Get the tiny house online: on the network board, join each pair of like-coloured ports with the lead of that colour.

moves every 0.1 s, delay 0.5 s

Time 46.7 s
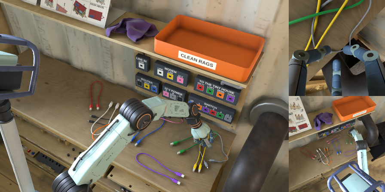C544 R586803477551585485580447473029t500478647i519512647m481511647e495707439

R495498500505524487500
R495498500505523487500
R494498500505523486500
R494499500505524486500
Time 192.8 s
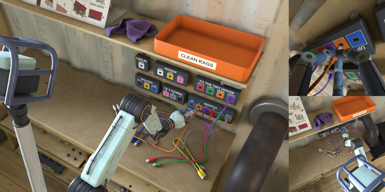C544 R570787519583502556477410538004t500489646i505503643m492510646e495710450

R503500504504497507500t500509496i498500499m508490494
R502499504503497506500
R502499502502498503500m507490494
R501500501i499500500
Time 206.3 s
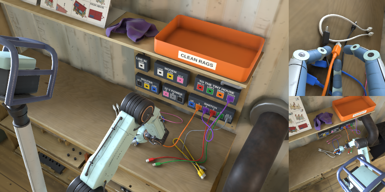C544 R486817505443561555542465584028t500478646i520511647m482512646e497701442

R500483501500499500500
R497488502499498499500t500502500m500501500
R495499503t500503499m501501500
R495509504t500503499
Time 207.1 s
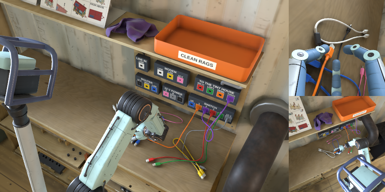C544 R485811505442562553540465585031t500475648i520512647m479511647e495697440

R500501500
hold
hold
Rm500501501
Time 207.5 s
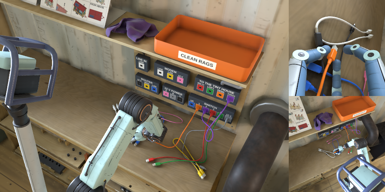C544 R484816507442562553540465585029t500477647i520511647m481511646e495700443

Rt500510500i490495500m508495501
R500502499t500512500i489494500m510494500
Rt500505500i496498499m504498499
R501502499t500505498i493496497m508495496
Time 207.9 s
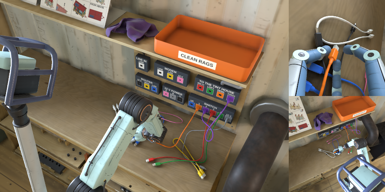C544 R484817507442562553540465585029t500478646i520511647m481511646e496701443

R501502500t500510495i489494494m513491493
R500502500t500512494i487492493m515490492
hold
R500501500t500511495i492495496
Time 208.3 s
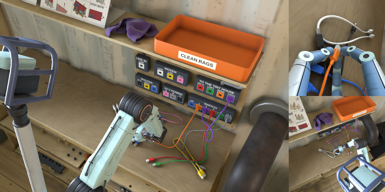C544 R484817506442562553540465585014t500485647i512507647m486509648e496701443

R500499500t500508497i496497498m509492495
R500497500
R500496500
R500497500
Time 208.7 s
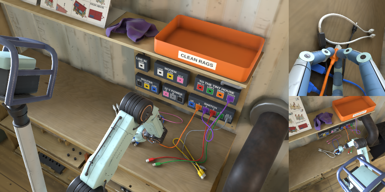C544 R484818506442562553540465585008t500486646i507504644m489509646e496702443

hold
hold
R505492500
R511482499t500510495i494496496m511490493
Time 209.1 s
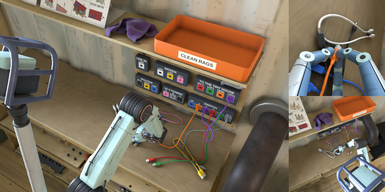C544 R484817506442562553540465585008t500486647i507504644m489509647e496701443

R519473497501504499500t500511495i493496496m512490493
R527469496502509498500
R535466493502515498500
R542464492502520497500
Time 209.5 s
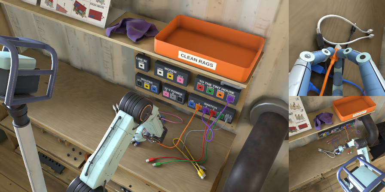C544 R484817506442562553540465585008t500486647i507504644m489509647e496701443

R546465491502523497500
R547467492503524498500
R547469493503525499500i492495495m513490492
R548470493503526499500i493496496m512490493
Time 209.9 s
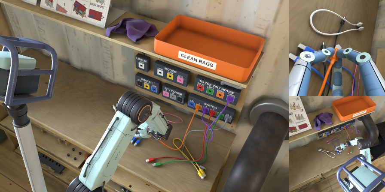C544 R494805505449562559547463580008t500486647i507504644m489509647e495694436

R549470493504526500500t500512495i492495495m514489492
R550471493504525500500t500513493i490494493m515488490
R550472494505525500500t500514492i489493492m517487489
R551472495506524501500
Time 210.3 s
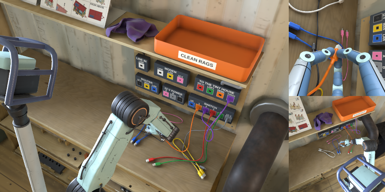C544 R515789502474561575570458558008t500486647i506504644m489509647e492683424

R552473496506523501500t500514493
R552473498507522501500
R551474500508520501500
R552475501508518500500
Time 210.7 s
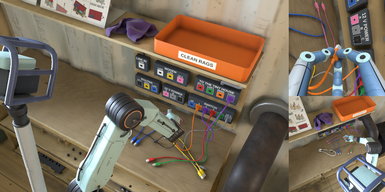C544 R538776499505556583586456525007t500487647i506504644m489509647e487677416

R551477504507515499500
R548480507507512499500
R541483511506508499500
R533488514504505499500
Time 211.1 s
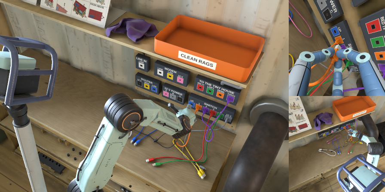C544 R561764497531548582590458490007t500486647i506504644m490509647e487675413

R524493515
R516496514
R508498509
Rt500510495i495497497m512490492
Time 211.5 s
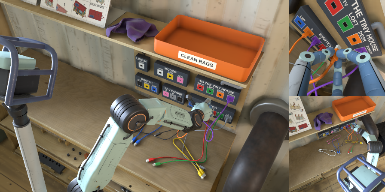C544 R583754499548539579586460467007t500486647i506504644m490509647e491678414

hold
R500500500500500499500
R500500500
hold
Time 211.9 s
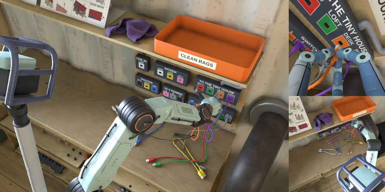C544 R592751505550537578585461464007t500486647i506504644m490509647e497683417

hold
hold
hold
R502499505498501499500
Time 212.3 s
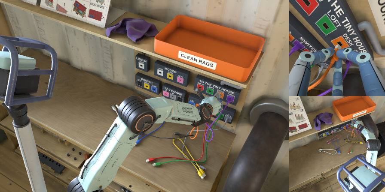C544 R593751505551536578584460464007t500486647i506504644m490509647e497683418

R504498509496501499500t500509496i496497498m511491493
R504499508497501499500i496498498
R503500504m510491494
R502501501i496498498
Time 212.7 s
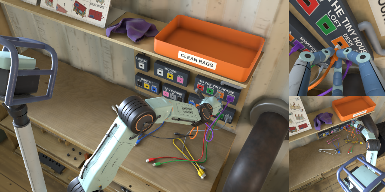C544 R592751505551536578584460464007t500486647i506504644m490509647e497683418

R502502502t500510495i495497497m511491493
R503502502t500511495i494497497m512490492
Rt500512494i493496496m514490491
R503502503
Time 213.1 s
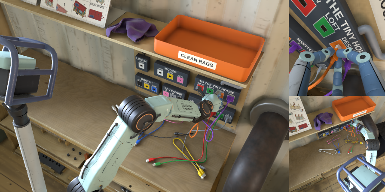C544 R594750508552539576583457464008t500486647i507503644m489509647e497684419

R502501503i494497497
hold
R502501503
R503501503
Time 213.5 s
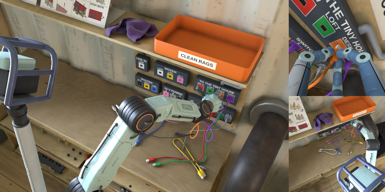C544 R594750508553538576583457464007t500486647i506503644m489509647e498685420

R502500504
hold
R502501503
hold
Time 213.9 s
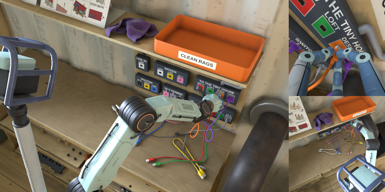C544 R595751508553538576583457464007t500486647i506503644m489509647e498685420

hold
hold
R500500501
hold
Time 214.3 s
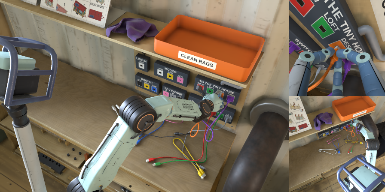C544 R595750509553539576583457464007t500486647i506503644m490509647e498685420

hold
hold
R500500500
hold
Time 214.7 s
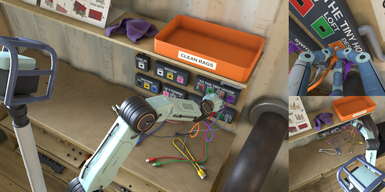C544 R595751509553539576583457464007t500486647i506504644m489509647e499685420

hold
hold
hold
R501501501t500506497i497498498m508494495
R502501502t500501500i499500500m501499500
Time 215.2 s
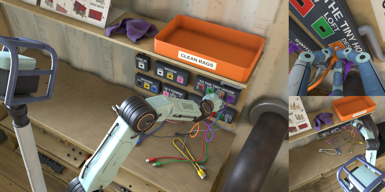C544 R595751509553538576583457464007t500486647i506504644m490509647e498685420

Rt500498500i502501500m498501500
R501501501501499500500t500496500i504502500m497502500
R499503499505498498500t500495499i508504501m496502499
R497505495509498495500i508505502m495500500
R495504492511498493500t500498500m497499500
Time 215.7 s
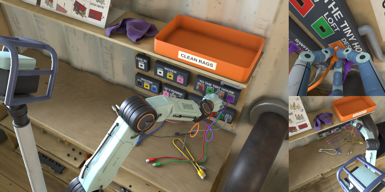C544 R595751509553538576583457464007t500486647i506504644m489509647e498685420

R494504490511498493500i504502501
R495505491511498493500t500501500i502501501
R497504492511499494500
R498502495507499496500
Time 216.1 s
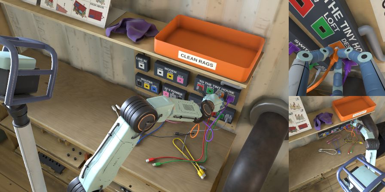C544 R595751509552536578583458464015t500482647i509505644m487511647e499686420

Rm500499500
hold
hold
hold
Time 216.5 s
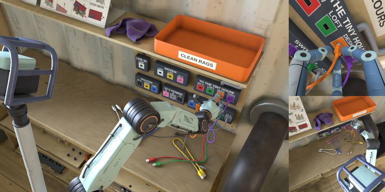C544 R593753505552517584580456460022t500480647i515509646m484510647e502687420

R500500501t500505500i496498500m504497500
R499500501
Rt500505500i496498500m505497500
Rt500505500i496497500m505498500
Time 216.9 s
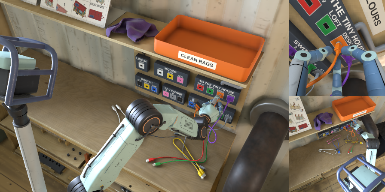C544 R592753504552510585579455457022t500481646i516509646m484510647e503689420

Rt500505500i496497500m505498500
Rt500505500i496497500m505497500
R501499501t500505500i495498500m505497500
Rt500505500i499500500m501499499
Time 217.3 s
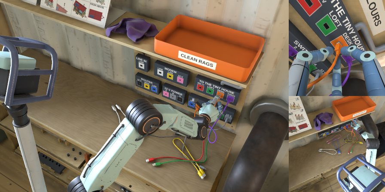C544 R592753504552510585579455458016t500484647i514508647m486508647e503689420

R502498502t500506497i492496496m509495495
R503498503t500516490i479488486m522488485
R503499505t500524483i470482475m532481474
R504500507t500526482i468482472m534480471
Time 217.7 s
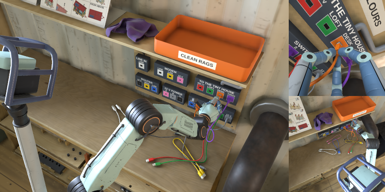C544 R592753504552510585579455458005t500490647i510505647m491505647e503689420

R505500509
R505501511
R506501513
R507501515
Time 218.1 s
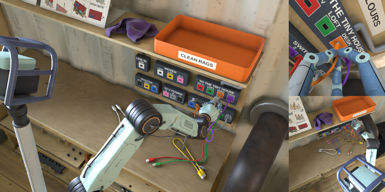C544 R592752505552510585579455457002t500492647i508505647m491505647e503689420

R508502516
R509501516
R510501517
hold
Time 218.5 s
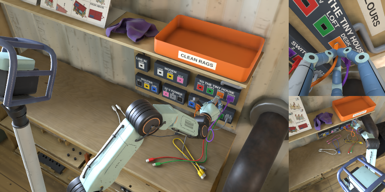C544 R593752505552510585579455457001t500493646i508504646m492505647e504689420

hold
hold
hold
hold
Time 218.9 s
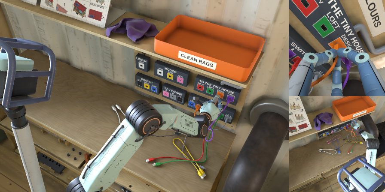C544 R593752506552510585578455457001t500493646i508503646m492505647e504690421

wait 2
R505501509t500524484i470484475m531482474
R501501501t500512492i482491487m519489486
R500501499t500494498i501502497m499500497
R498501497500500501500t500486500i511508500m489506500
R493498490t500485501i512509501m488508500
R488495481i512508502m488508502
R481493473499498499500t500496501i505503501m495503501
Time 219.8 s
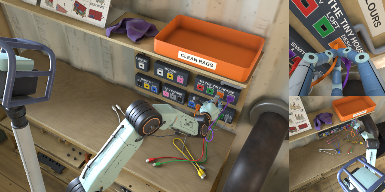C544 R593752506552510585578455457001t500493646i508503646m492505647e504690421

R476493468499494499500
R472495466497486498500t500501500i499499500
R470500467495478496500
R472505470493474496500m501500500
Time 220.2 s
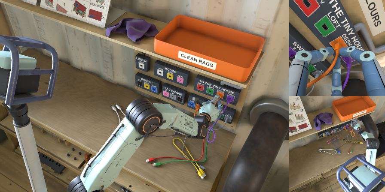C544 R592752504552510585579456457020t500481646i515509646m485508646e503688420

R475510475493473497500
R477513479493473497500
R479515482493473496500
R481516484493473496500
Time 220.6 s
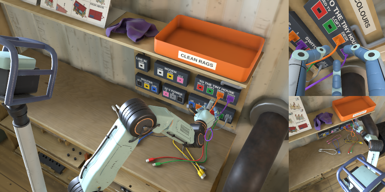C544 R581749491543511589582453466030t500477647i520512647m480512647e498681412

R483517486494473496500
R484519487494473497500
R484520488493473497500
R485521490493473496500
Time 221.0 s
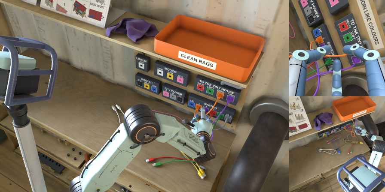C544 R569753480508520598585447503029t500477647i520511647m481511647e502682405

R486521491494474496500
R486522491494474496500
R486522492493474496500
R486523494493475496500
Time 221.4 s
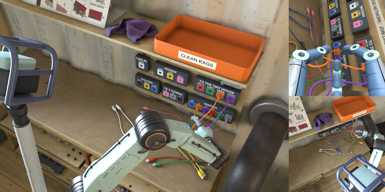C544 R560761473472530591573444540029t500477647i520511647m481511647e511689404

R486525494494474496500
R486526494494474496500
R485527494493474496500
R484530494493474496500
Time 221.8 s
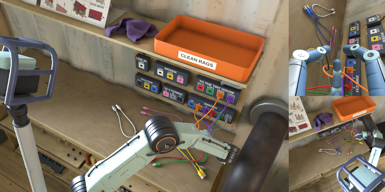C544 R553771468441541570547446570029t500477647i520511647m481511647e519698408

R483532495494475496500
R483535495494477496500
R482535495495480497500
R484531496497487498500
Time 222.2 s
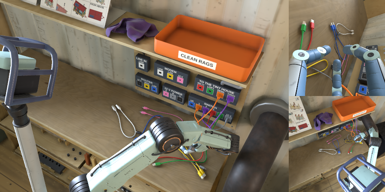C544 R546782464423550539512452587029t500477647i520511647m481511647e523708415

R487525496
R493514497499499499500
R498505499
R500501501500500500500
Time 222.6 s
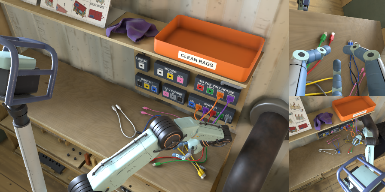C544 R539796460418557503476462589029t500477647i520511647m481511647e524717425

hold
R500499500
hold
R496503502498497499500
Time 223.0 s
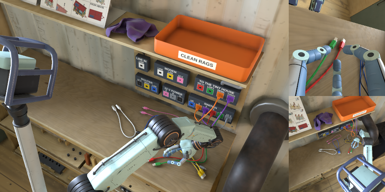C544 R534807458419558491465465587029t500477647i520511647m481511647e523720429

R492508506495494498500
R489510507493492497500
R487510506493492497500
R485509501496495499500
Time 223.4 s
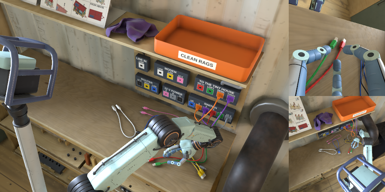C544 R533807458419558491465465587029t500477647i520511647m481511647e523720430

R483508497
R486508496
R491509497
R495510498
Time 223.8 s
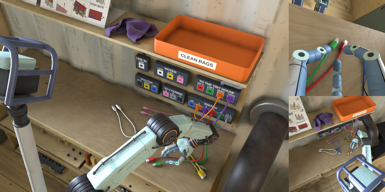C544 R531810460422560482458471586029t500477647i520511647m481511647e521722434

R496509499
R497506499
hold
Rm496498501
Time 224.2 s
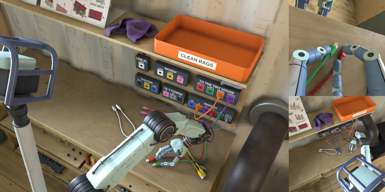C544 R524814459423559476454475585029t500477647i520511647m481511647e518721436

Rm495498501
Rm494498501
Rt500501500i499500500m495497501
R498503499t500512500i490494500m506492501
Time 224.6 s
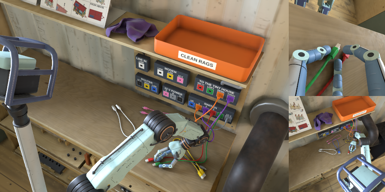C544 R523817459423560477454474585027t500477647i520511647m484512646e518722437

R496505498m507493501
R496506497t500502499i497499499m500497500
R497506498t500507497i492496496m506492496
R498506499t500512495i488494494m509488494
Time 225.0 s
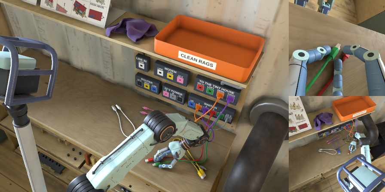C544 R523817459423560477454474585027t500477647i520511647m484512646e518721437

Rt500514495i487492494m509488495
R499504499
hold
R499502500
